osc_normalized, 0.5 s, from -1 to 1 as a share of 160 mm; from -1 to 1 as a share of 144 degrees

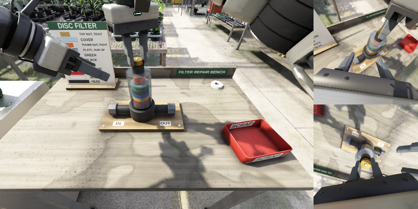R 467 53 236, -1 0 -100, -56 83 0, 29. L 423 154 226, 50 -49 -71, -70 -71 0, 65. Base. Head 0 43. Camera 123 0 391, 73 0 -69, 0 -100 0

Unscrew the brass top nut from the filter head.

[0.000, -0.002, -0.006, -0.001, -0.001, -0.203, 0.20, 0.000, 0.000, 0.000, 0.000, 0.000, 0.000, -0.18, 0.000, 0.000, 0.000, 0.000, 0.000]
